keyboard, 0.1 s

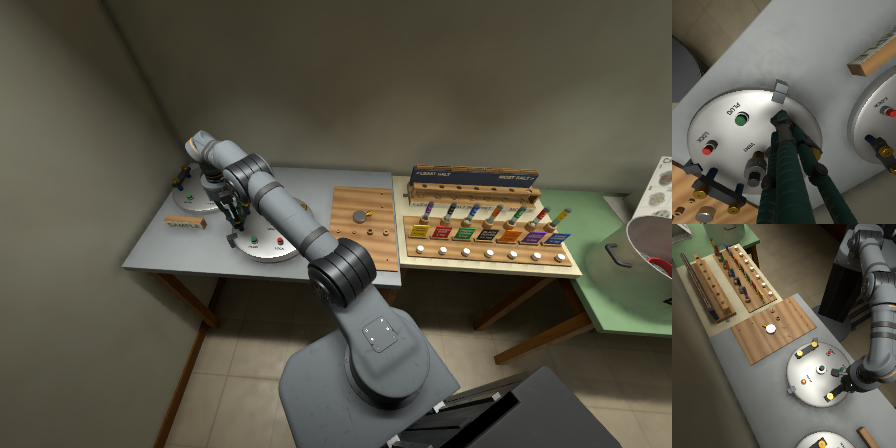R -357 721 605, 0 100 0, -100 0 4, 24. Base. Head -28 51. Camera 833, 0 78 63, 100 0 0

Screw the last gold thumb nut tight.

> e12 x9
